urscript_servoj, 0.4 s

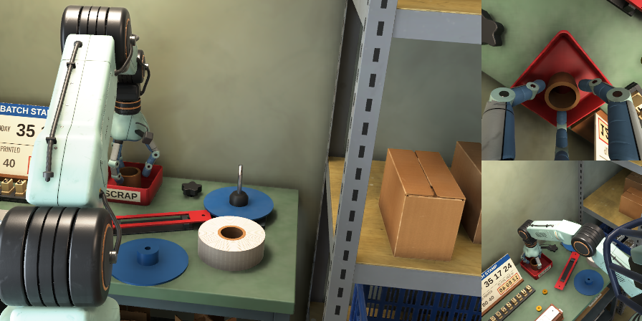R joints 1 46 64 0 62 -95, 616 -11 50, -1 0 -100, -8 100 0, 60, tips 0 -38 146, 33 19 146, -33 19 146. Torso joints 254. Base. Camera -643 -159 659, 91 -8 -41, -6 -100 5
servoj([0.0168, 0.7970, 1.1183, 0.0026, 1.0803, -1.6645])
rq_move(147)
set_thumb([0.000, -0.038, 0.146])
set_index([0.033, 0.019, 0.146])
set_middle([-0.033, 0.019, 0.146])
set_torso([0.254])
set_base([0.000, 0.000, 0.0000])

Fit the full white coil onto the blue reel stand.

servoj([0.0558, 0.6548, 1.2297, 0.0103, 1.1080, -1.7383])
rq_move(136)
set_thumb([0.000, -0.042, 0.146])
set_index([0.036, 0.021, 0.146])
set_middle([-0.035, 0.020, 0.146])
